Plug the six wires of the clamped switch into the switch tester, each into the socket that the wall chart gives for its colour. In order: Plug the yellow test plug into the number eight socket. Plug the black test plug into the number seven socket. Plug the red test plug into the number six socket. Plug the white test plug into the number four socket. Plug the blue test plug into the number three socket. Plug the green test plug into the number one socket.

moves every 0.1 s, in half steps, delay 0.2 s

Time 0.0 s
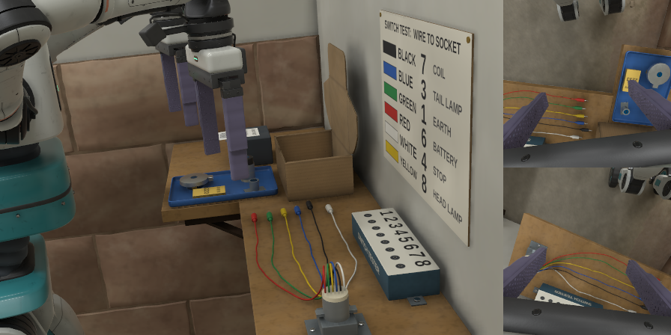C520 R481574462500600500466500594128e433509404 L457571533500600500465500594128e424515599

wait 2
R502500499502504499500
R502502496503508501500
R503504493505512501500e492506491
R506504490507516500500
R507506489510520501500e484512484
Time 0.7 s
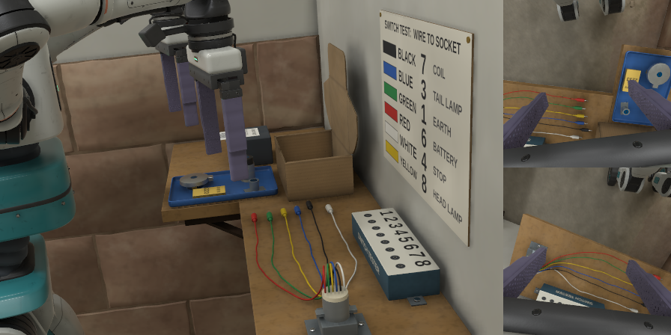C520 R481574461500600501469499595128e433510403 L457571533500600500465500594128e424515599

R507510489513526502500e481514483
R508510490515530502500e482520481
R510512489516532504500e482526478
R511516491519534505500e482530478
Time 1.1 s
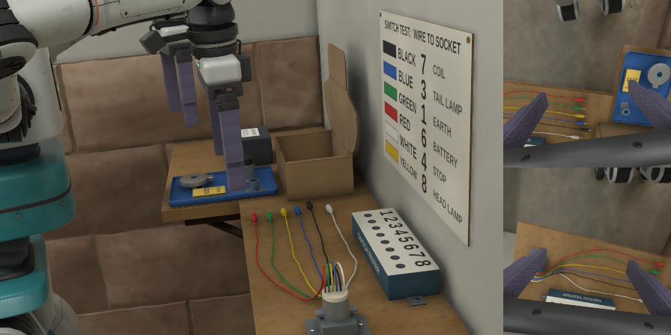C520 R482576459500600509484491598128e429513400 L457572533500600500465500594128e424515599

R513518495522538506500e483534480
R513520499523540507500e486540480
R514524503523538512500e489542481
R515526510526538512500e494544485
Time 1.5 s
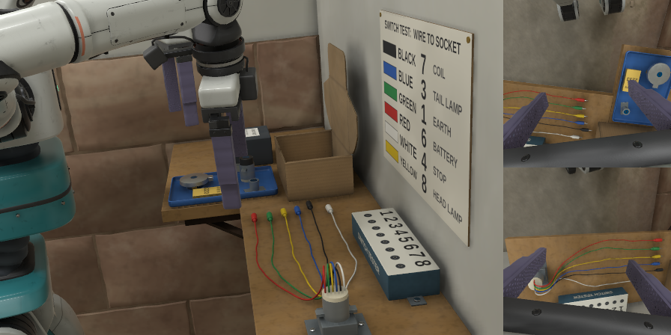C520 R485579457500597524511476596128e425520395 L457571533500600500465500594128e424515600

R517528518527538514500e497548488
R517530525526538517500e505548492
R518530534526536520500e508554493
R518528543527534521500e515552498
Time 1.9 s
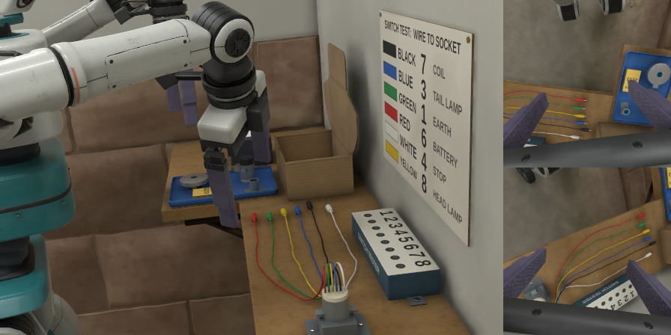C520 R488585460501590543542460582128e424530391 L457572533500600500465500594128e424515600

R518528550525532522500e523546503
R518528554521528524500
R518524561521526524500
R515524565520524525500e534538515
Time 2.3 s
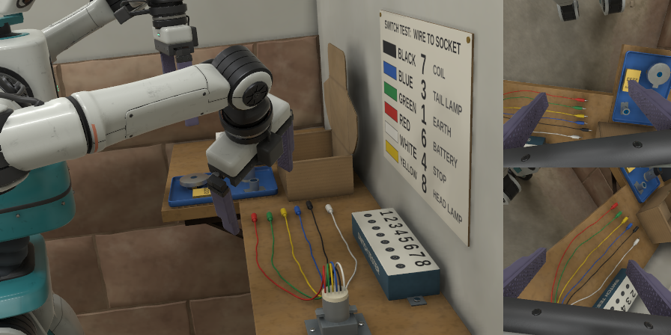C520 R492591469501580560568456558128e427542391 L457571533500600500465500594128e424515600

R514520566515520526500e536530518
R515516568512518523500e540518520
R512516567509516523500e542508524
R510514564506516522500e540502525
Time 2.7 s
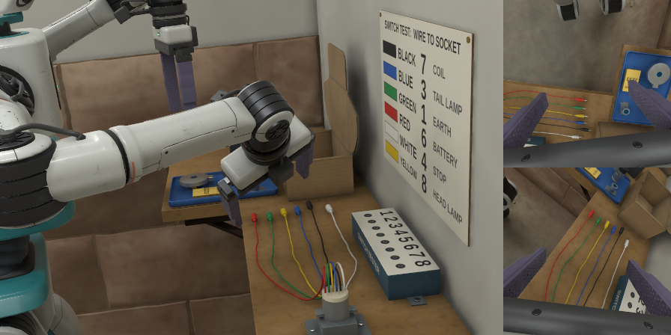C520 R496596483497570571585465538128e434550395 L457571533500600500466500594128e424515600

R509514558503514521500e539498526
R508512553501512521500e537498527
R508510549499512517500e534494526
R508510542497512514500e530486524
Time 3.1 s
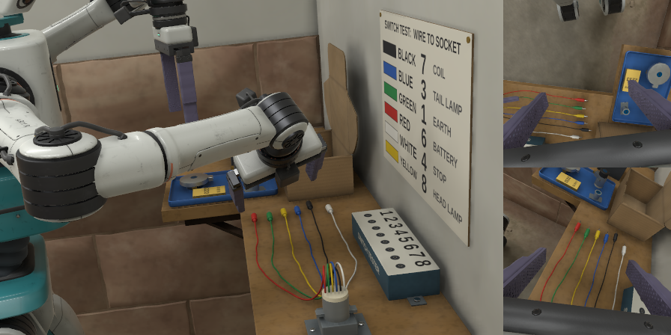C520 R498600497494566575594479526128e444552401 L457571533500600500465500594128e424515599

R509508534495512512500e527480521
R508508530494510510500e524482521
R510506524496508509500e520484518
R508506518495508508500e519484517
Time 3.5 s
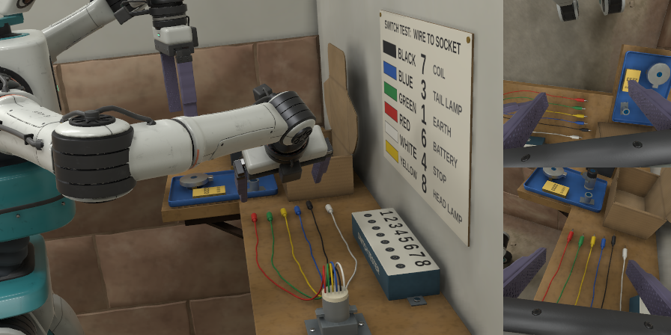C520 R500602507492567574598492518128e451549406 L457572533500600500465500594128e424515599

R508504514494508506500e514486512
R506504510495506503500e509488511 Le500500500
R507504508497504502500e508490509
R505502504498504501500e502492503
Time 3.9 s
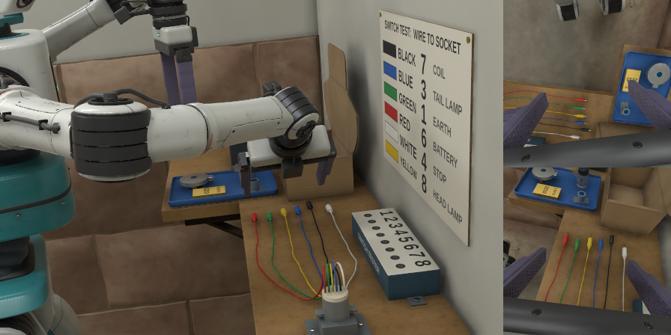C520 R502603512493570571599499511128e455545411 L457571533500600500465500594128e424515599

hold
R500500500
hold
hold
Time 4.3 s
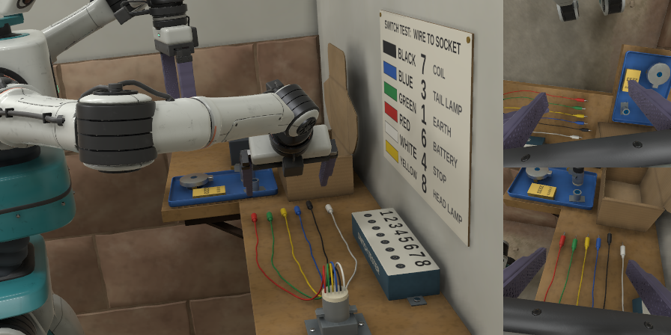C520 R503604513494571570600500509128e456544411 L457572533500600500465500594128e424515599

R499508510500500500460 L498486504
R498518520500500500460 L495470508
R496528533500500500460 L491450512
R497536541500500500460 L486436515
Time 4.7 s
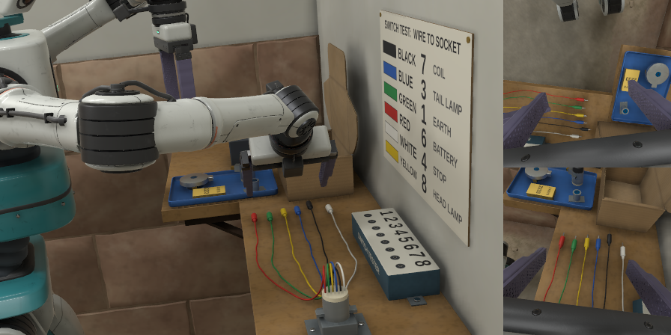C520 R503605514494571571600500509128e456544412 L456569533500600500465500594128e423515600

R498540543500500500460 L484426521e472454507
R497538541500502500460 L482424525e463442508
R496536540500502500460 L480434528e457444509
R496536537500500500460 L478446529e462458514
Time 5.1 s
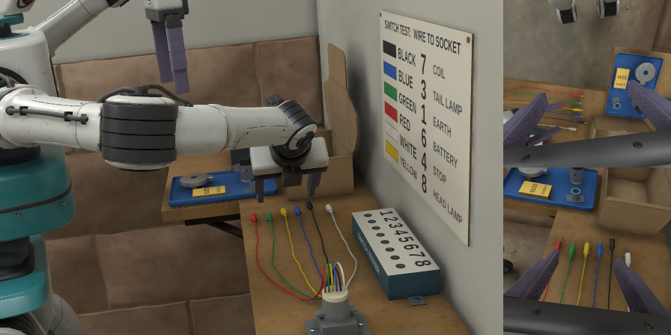C520 R502613523493571570600500509084e461546418 L454555537500600500465500594128e419508601

R497534534500500500466 L478466529e473478521
R498532532 L478486529
R497532530 L479498527
R498530524 L480500526
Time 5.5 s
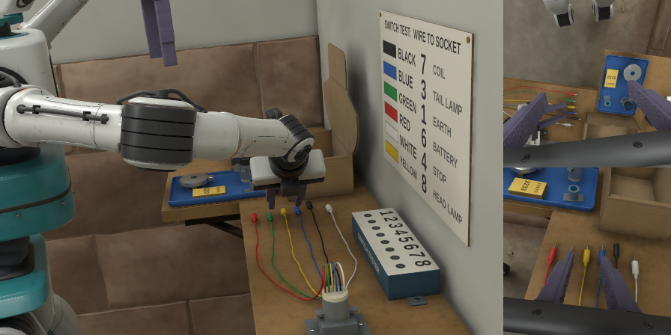C520 R501621531493571570600500509031e465549424 L449545544500600500465500594128e411498605

R499526517 L484500524
R498520513500500500482 L486500520
R500512507 L491500512
L495500508
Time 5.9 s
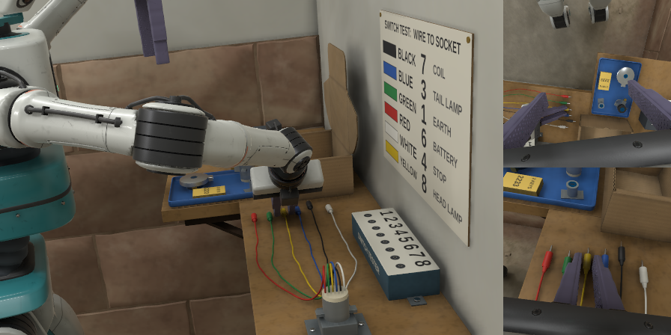C520 R501627536493571570600500509011e467552429 L445544549500600500465500594128e408499611

hold
hold
L500500500
hold
R500504500
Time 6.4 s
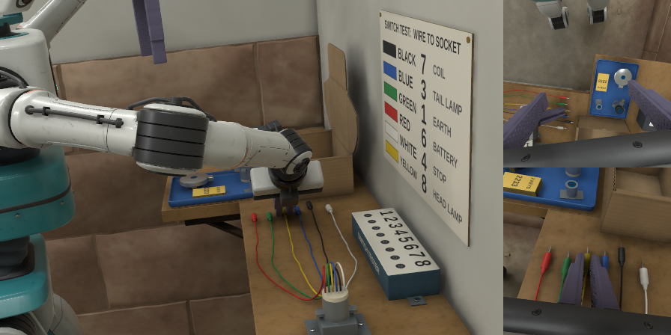C520 R501627536494570571600500509010e468553430 L443544551500600500465500594128e407499613

R500490496
R503470489496498498500
R510440473486494492500 L500500500
R514424457474490488500
R521424446470488485500e496426498
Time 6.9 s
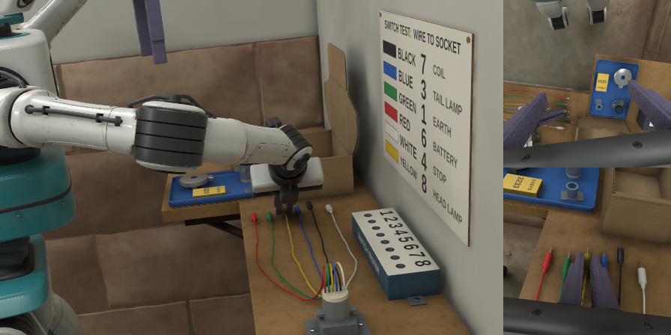C520 R501624535494571570600499509010e467551429 L443544551500600500465500594128e407499613

R526430438469486486500
R527434433467486484500
R527440428467486484500
R531444426467486484500
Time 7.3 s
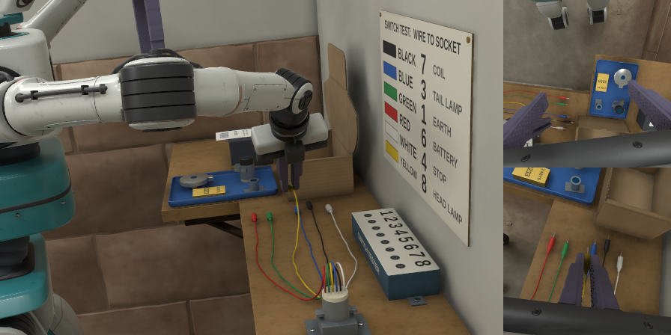C520 R506608524497585553598492519010e466536427 L443544551500600500465500594128e407499613

R532448425467486484500
R532452425467488484500e490456506
R531454423467488484500
R533458422467486484500
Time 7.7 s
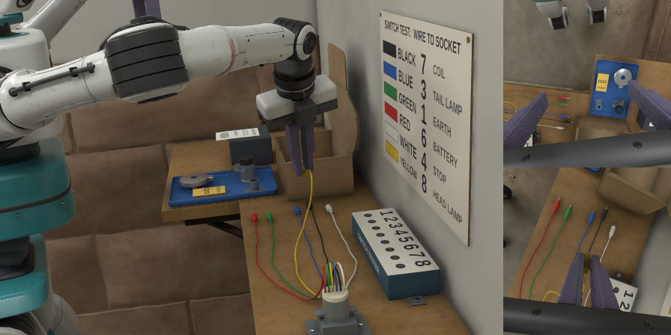C520 R512595508504595532594486532010e464527427 L443544551500600500465500594128e407499613

R535462421467486484500
R535466421467488484500
R535470421467488484500
R535476421467486484500
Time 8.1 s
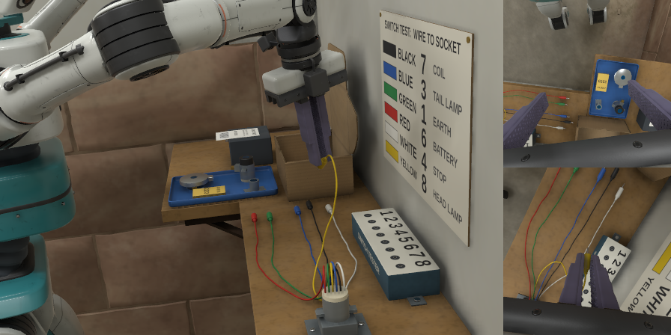C520 R520586491513599509588484545010e462520427 L443544551500600500465500594128e407499613

R537482422469486483500e488484491
R539490421468488482500
R540500423466488483500
R540520430467488484500
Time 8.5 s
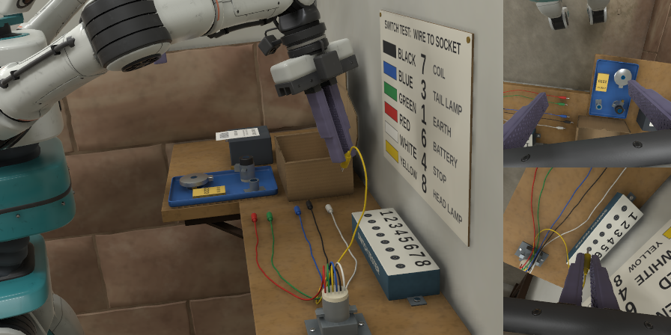C520 R528580473526596488581486557010e460517426 L443544551500600500465500594128e407499613

R539538437469488483500e503528486
R534560456469486483500e512540493
R529576474469486483500e520550502
R522586489470488485500e525548515
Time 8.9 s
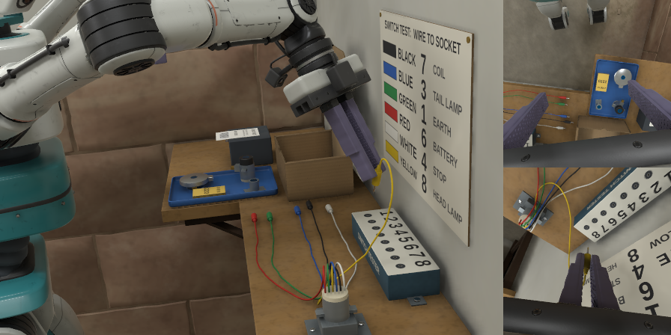C520 R537584457539586468573491567010e459519423 L443544551500600500465500594128e407499613

R516586500475488485500e526552520
R511568503485492490500e519542517
R505546501
R503522501
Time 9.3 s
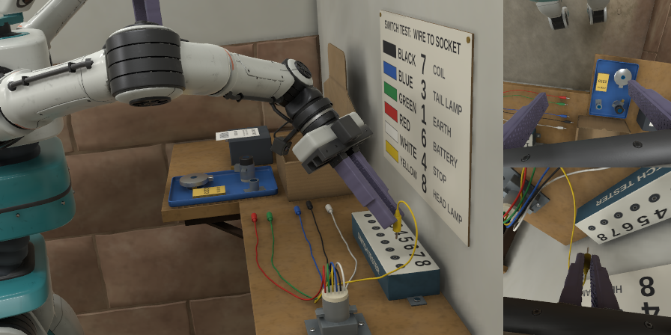C520 R542604454553571454565500576010e465532427 L443544551500600500465500594128e407499613

R500508500
hold
R500500500
hold
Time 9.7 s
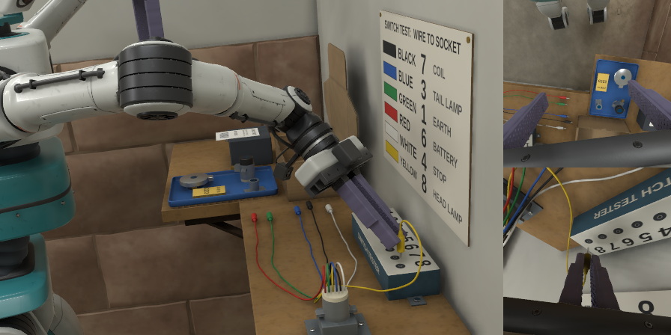C520 R543609454554571454565500576010e466534428 L443544551500600500465500594128e407499613

R500506500
R502514499
R502518499
R500516500
R499518498
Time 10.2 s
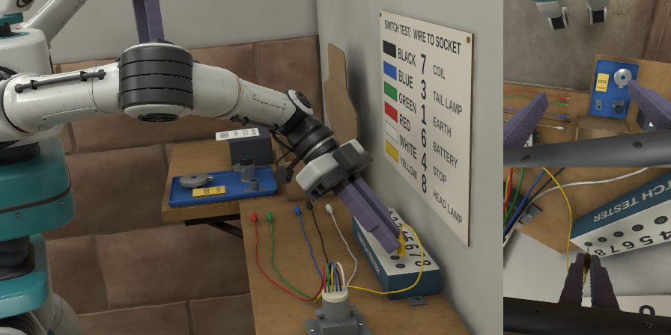C520 R543611454554571454565500576010e466535428 L443544551500600500465500594128e407499613

R499522498
R499530498
R502530499
R500526500
